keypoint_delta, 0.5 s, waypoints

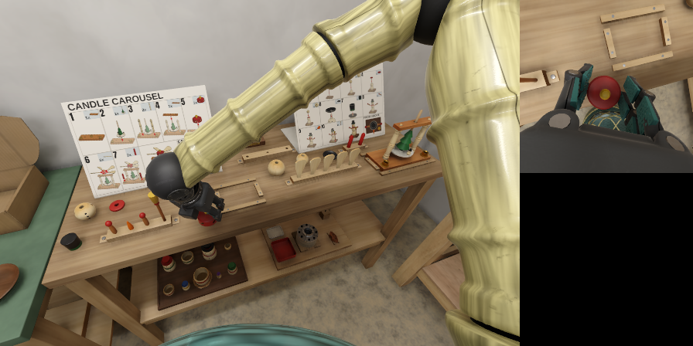R -142 500 394, 8 92 40, 98 0 -20, 54. Base. Head 3 43. Camera 1393, 0 68 73, 100 0 0

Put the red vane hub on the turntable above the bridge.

R501500500509500499490500503 B460502433
